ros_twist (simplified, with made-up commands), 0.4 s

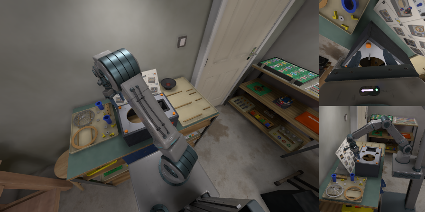R 541 160 1061, -26 -12 -96, 68 -72 -9, 66. Base. Camera -7 118 1599, 58 -27 -77, -42 -91 0

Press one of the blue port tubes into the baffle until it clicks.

twist: {linear: {x: 0.047, y: 0.190, z: -0.117}, angular: {x: 0.22, y: -0.33, z: 0.61}}
gripper: {position: 0.066}
cmd_vel: {linear: {x: 0.000, y: 0.000}, angular: {z: 0.000}}
